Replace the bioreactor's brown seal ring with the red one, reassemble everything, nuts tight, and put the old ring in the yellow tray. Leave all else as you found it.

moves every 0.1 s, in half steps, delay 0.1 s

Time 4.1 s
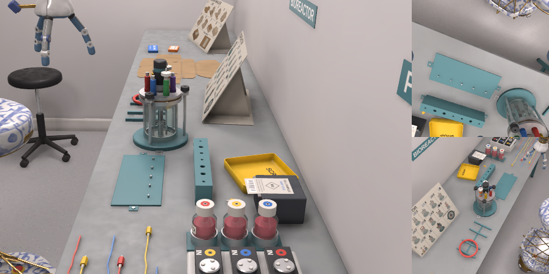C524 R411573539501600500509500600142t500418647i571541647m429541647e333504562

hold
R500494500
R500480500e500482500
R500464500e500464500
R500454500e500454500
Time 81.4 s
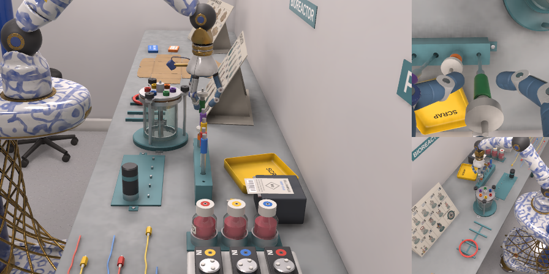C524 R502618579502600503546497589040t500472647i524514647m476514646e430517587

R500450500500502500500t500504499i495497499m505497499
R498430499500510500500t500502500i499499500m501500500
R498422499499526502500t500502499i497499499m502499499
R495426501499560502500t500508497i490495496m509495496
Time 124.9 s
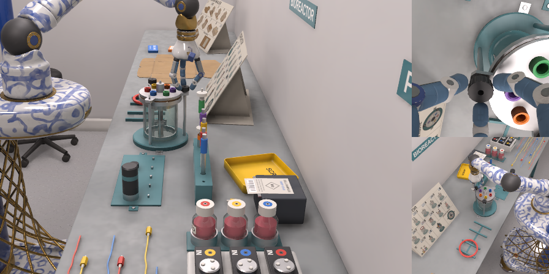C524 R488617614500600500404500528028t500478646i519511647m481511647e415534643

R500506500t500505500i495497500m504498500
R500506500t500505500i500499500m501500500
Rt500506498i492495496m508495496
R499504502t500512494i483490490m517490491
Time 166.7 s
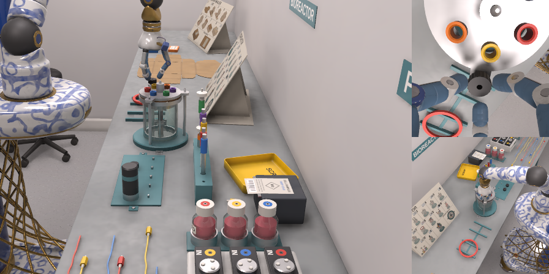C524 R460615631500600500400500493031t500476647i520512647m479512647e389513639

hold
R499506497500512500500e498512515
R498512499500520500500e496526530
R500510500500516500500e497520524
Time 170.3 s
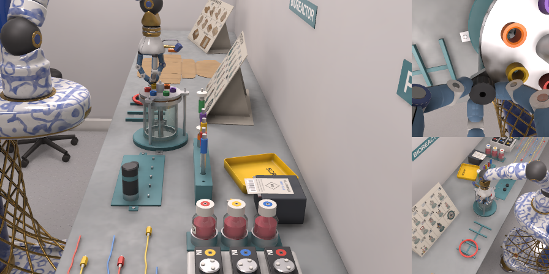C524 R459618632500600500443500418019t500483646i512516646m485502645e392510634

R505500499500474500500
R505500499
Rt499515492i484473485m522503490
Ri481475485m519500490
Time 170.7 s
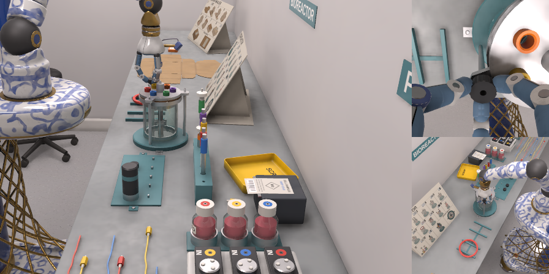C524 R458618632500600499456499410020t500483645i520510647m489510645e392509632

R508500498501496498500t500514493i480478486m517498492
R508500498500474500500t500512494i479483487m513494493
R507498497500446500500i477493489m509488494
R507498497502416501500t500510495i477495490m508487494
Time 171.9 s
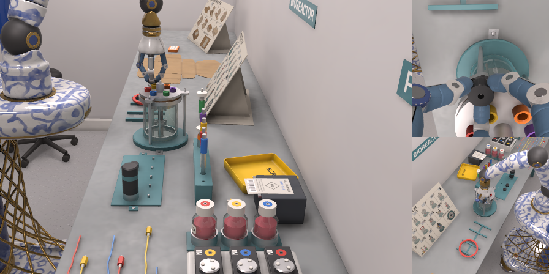C524 R459618631500600499596500472021t500483645i517507646m484510646e399503616

R502500501502384501500
R501500503502386501500i482493490m517492491
R501500503502386501500
R501500503502386501500
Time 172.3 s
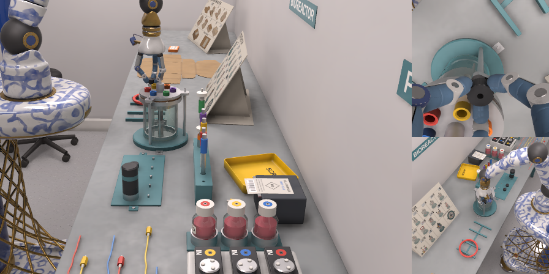C524 R460618631500600500585500553021t500482646i517507646m484510646e401502612

R501500503499384502500i482494491m516492492
R501500503499384502500
R501500503502384501500
R501500503502386501500t501512494i481495491e507500485
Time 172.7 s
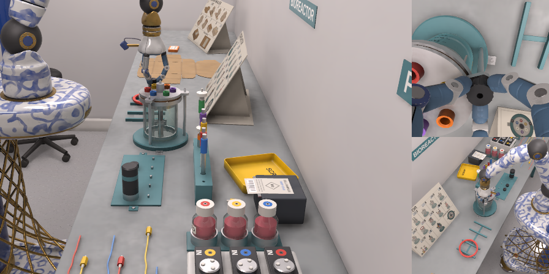C524 R460618631500600500516500599021t500481646i517507646m484509646e403501607

R501500503502384501500
R501500503501384503500
R501500503499384502500
R501500503500386500500
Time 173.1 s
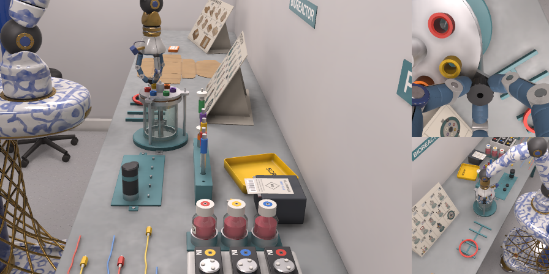C524 R460618631500600500437500577021t500482646i517508647m484509646e405501603

R501500503502386501500
R501500503502384501500t501512495i480495490
R499500502500388500500e508502486
R499500502500404500500
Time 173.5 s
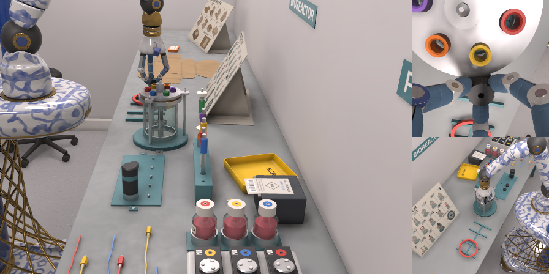C524 R460618631500600500400500504021t500482645i517509647m485510646e407501599

R499500502499424502500
R499500502500458500500
R499500502500484500500
hold
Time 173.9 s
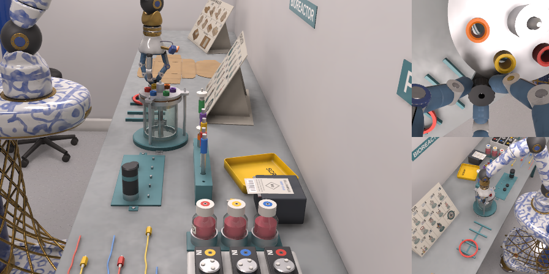C524 R460618631500600500408500460021t500483646i517509647m484510646e408502598

hold
Rt501508497i485495493m512493495
Rt500503499i494498498m504497498
Rt500499500i501500500m499500500
Rt500499500i501501500m499501500
Rt500498500i501501500m499501500
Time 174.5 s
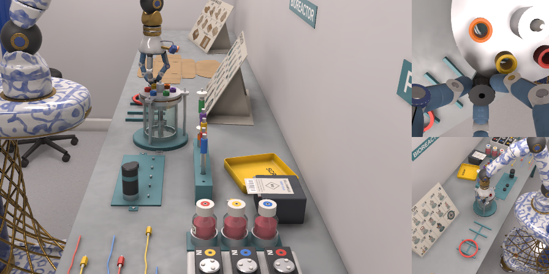C524 R460618631500600500409500459024t500481646i519510647m483511647e408502598

Rt500498500i501501500m498501500
Rt500497499i501501499
Rt500499500i501501499m498501500
hold
Rt500499500i501501500
R500498500500504500500t500498500m499500500
R500496500500524500500
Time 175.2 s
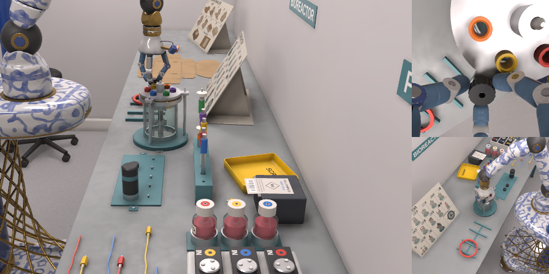C524 R460618631500600500408500461030t500478646i521512647m480512647e408502598

R500494500500546500500
R500494500500576500500t500499501
R500494500500602500500
R500496500500612500500
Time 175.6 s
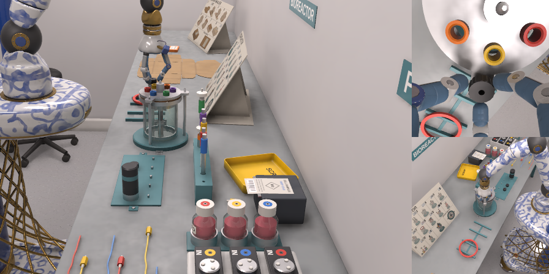C524 R460616631500600500401500512031t500476647i521512647m480512647e406501600

R500498500498614499500
R500500500498614499500
R500500500498614499500
R500500500501614498500
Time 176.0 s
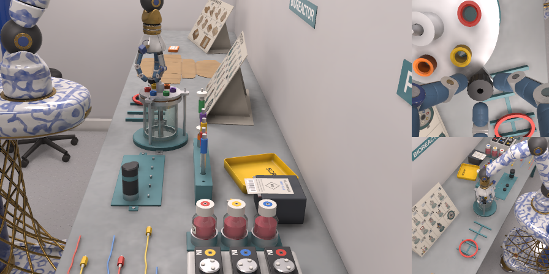C524 R460616631500600500443500582032t500476647i521512647m480512647e405501603

R500500500501614498500
R500500500500616500500
R500500500500616500500e490502524
R501500498498614499500
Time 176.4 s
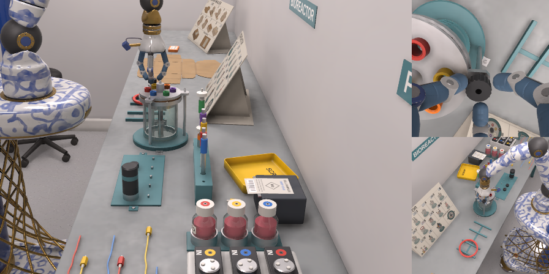C524 R460616631500600501524499597032t500476647i521512647m480512647e403501607

R500500500498614499500
R500500500500614500500
R500500500500614500500
R500500500500614500500
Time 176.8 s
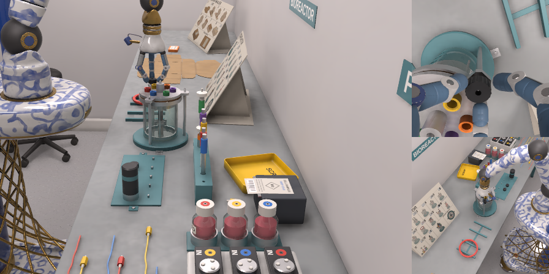C524 R460617631500600500588500547032t500476647i521512647m480512647e401502611

R500500500498614499500
R500500500498614499500
R500500500499614497500e486506527
R500498500501614498500
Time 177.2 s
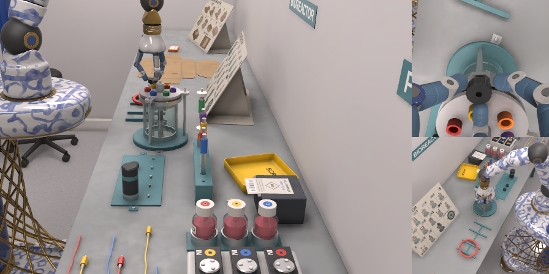C524 R460617632500600500594500466032t500476647i521512647m480512647e399503616

R498498499501614498500
R500500500500614500500
R500500500498614499500
R500500500498614499500e485512537
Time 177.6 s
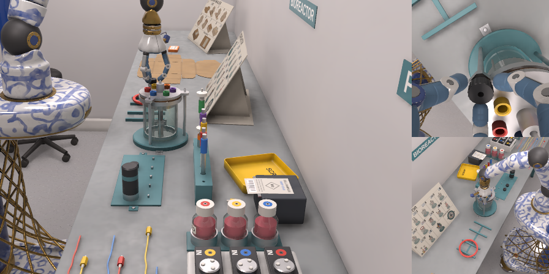C524 R460616632500600500537500407032t500476647i521512647m480512647e396504621

R498500499498614499500
R500500500500614500500
R500500500500614500500
R500500500498614499500
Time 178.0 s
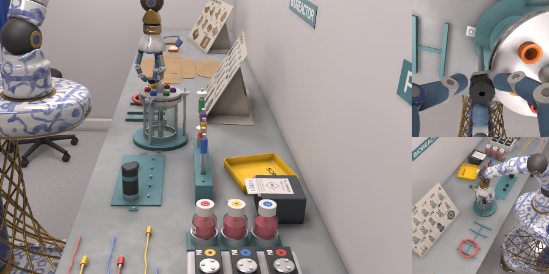C524 R460617632499600500455500411032t500476647i521512647m480512647e394507629

R500500500498614499500
R500500500499614497500
R500500500498612499500e485528545
R500500500500596500500
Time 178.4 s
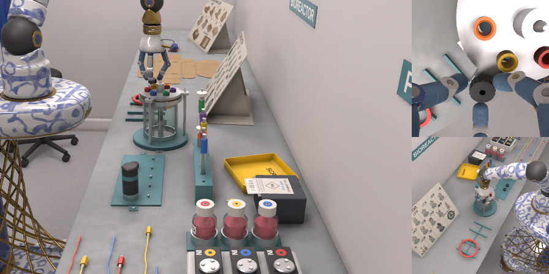C524 R460617632500600500404500473032t500476647i521512647m480512647e390512637

R500500500500574500500e487536548
R501500498500542500500
Ri499500500
hold
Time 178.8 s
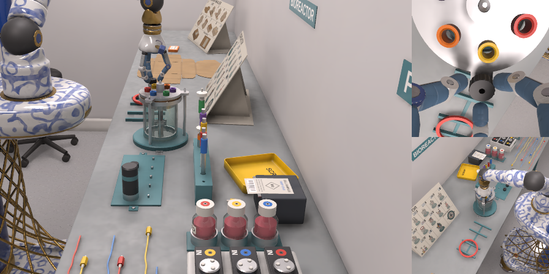C524 R460617632500600500400500508032t500476647i521512647m480512647e389517643

hold
R498502499t500504500i497499500m503498500e497510510
R498504499t500506500i495497500m504497500e496514514
R498506499t500506500m504497500e496514514
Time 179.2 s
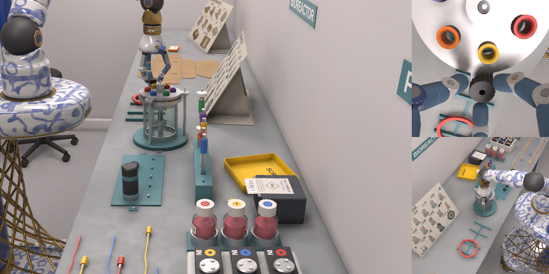C524 R460617632500600500400500508026t500479647i519511647m482511647e388518645

R499506497t500506500i500499500m505497500e499512513
Rt500500499m505497500
R498502499500496500500t500505498i494496498m505498498
R498502499500472500500t500509495i487492494m510494494
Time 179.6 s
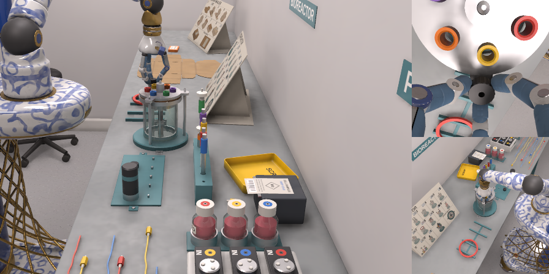C524 R460618631500600500400500507023t500481647i518510647m484509648e388520646

R498502499500444500500t500515493i482490490m516491490
R498502499499414502500
R498502499499390502500m517492491
R498500499502380501500i484490492
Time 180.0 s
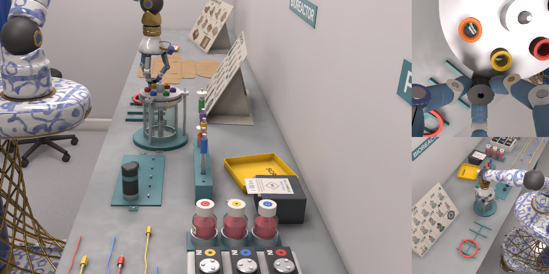C524 R460618631500600499413499451021t500482646i516510646m484508646e390514640

R499500497502378501500
R500500500500378500500
R500500500500378500500
R501500498502378501500
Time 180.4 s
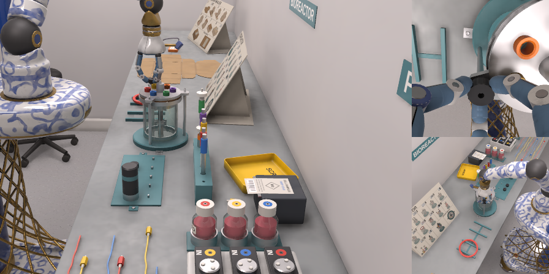C524 R459618631500600500484500401021t500482646i516510647m484508646e393508630

R501500498501378503500
R501500498500380500500
R500502500500378500500
R500502500502378501500
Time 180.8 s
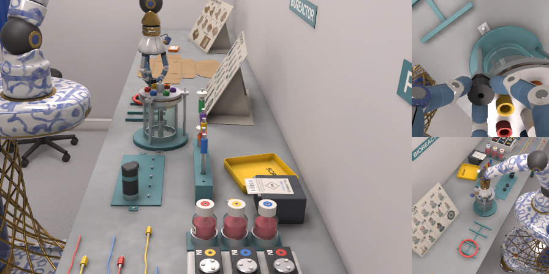C524 R459618631501600500567499426021t500482646i516510647m484508646e396504622

R500500500501378503500e514494473
R500500500501378503500
R500502500499380502500i485489491
R500502500500380500500
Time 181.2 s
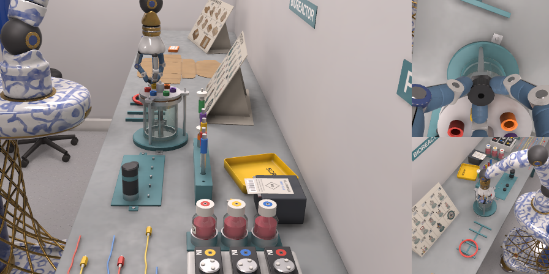C524 R459618631500600500600500506021t500482646i516510647m484508646e399503616

R500500500502378501500
R500500500501378503500
R500502500501380503500e510500483
R499502502500380500500
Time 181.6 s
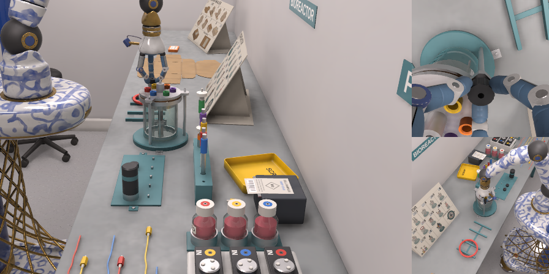C524 R460618631500600500558500582021t500482646i516510646m484508646e401502610

R499500502500378500500
R499500502501378503500
R500502500501378503500m518493490
R498502499500378500500
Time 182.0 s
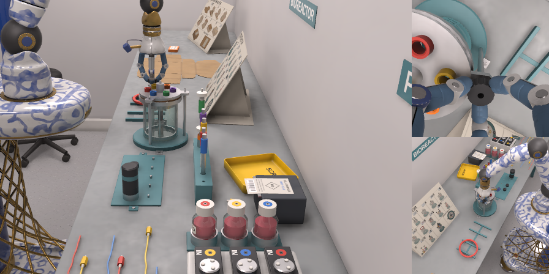C524 R460618631500600500473500596020t500482646i516510646m484508646e404501606

R497500501500378500500
R497500501499378502500e508500486
R498502499501378503500
R498500499502380501500
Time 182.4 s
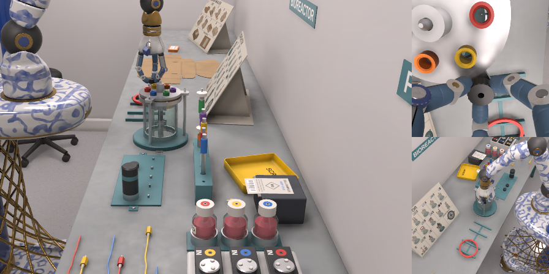C524 R460618631500600500408500538020t500482646i517509646m485509646e406501602

R498500499502384501500
R498500499500400500500
R498500499500424500500
R498500499500458500500
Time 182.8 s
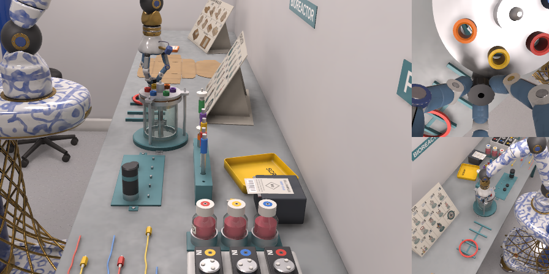C524 R460617631500600500406500467020t500482646i517509646m485509646e407501598

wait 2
Rt500510496i488492494m513493494
Rt500503499i496497498m504498498
Rt500499500i501500500m499500500
Rt500499500i501501500m499501500
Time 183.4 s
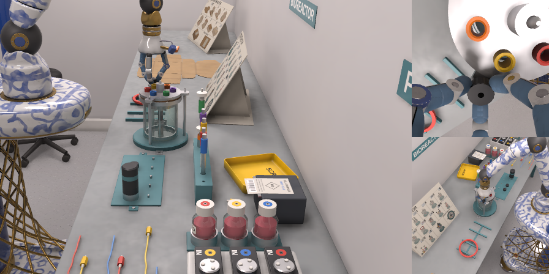C524 R459617631500600500408500462024t500480647i518510647m483509646e407501598

Rt500499500i501501500m499501500
Rt500498500i502501500m499501500
Rt500497500i503502500m498502500
Rt500498499i502501500
hold
Rt500499500m499501500
R500498500500502500500m499501500
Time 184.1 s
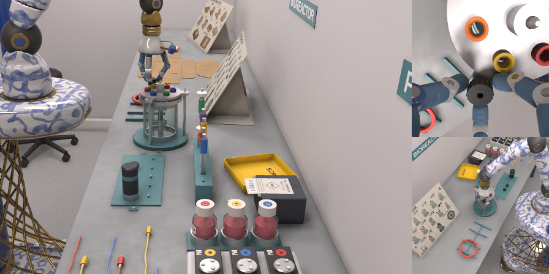C524 R459617631500600500408500462030t500477646i521511647m481511647e407501598

R500496500500522500500
R501494498500546500500m499500500
R500494500500576500500
R500494500500600500500
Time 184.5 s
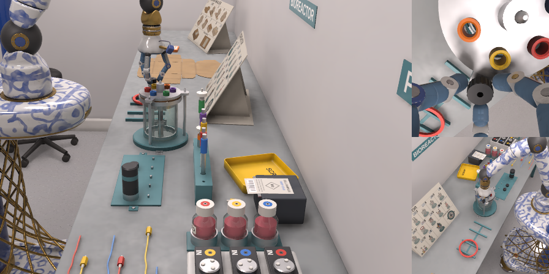C524 R460617631500600500401500484031t500476647i521511647m480512647e406501599

R500496500500612500500
R500498500500614500500
R500500500498614499500
R500500500498614499500
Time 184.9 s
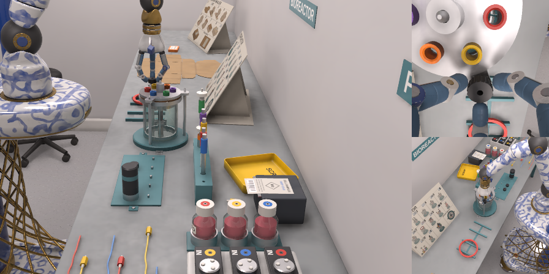C524 R460616631500600500421500561031t500476647i521511647m480512647e404501602

R500500500500614500500e490500524
R500500500500614500500
R500500500498614499500
R500500500498614499500
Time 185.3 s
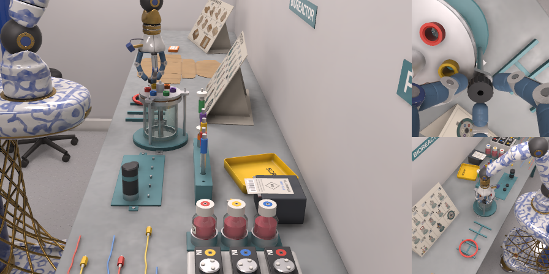C524 R460616631500600500493500600031t500476647i521511647m480512647e402501606

R500500500500614500500
R500500500500614500500
R500500500500614500500
R500500500499614497500
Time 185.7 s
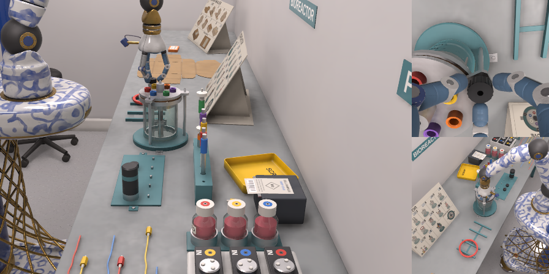C524 R460616631500600500569500572031t500476647i521511647m480512647e401501610

R500500500499614497500
R500498500500614500500e487504525
R500500500500614500500
R500500500498614499500
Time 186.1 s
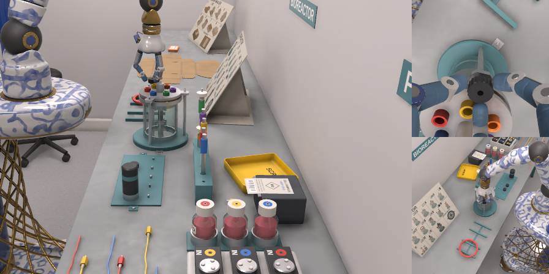C524 R460616631500600500600500496031t500476647i521511647m480512647e399502615

R498500499498614499500
R500500500500614500500
R500500500501614498500
R500500500499614497500e485510533
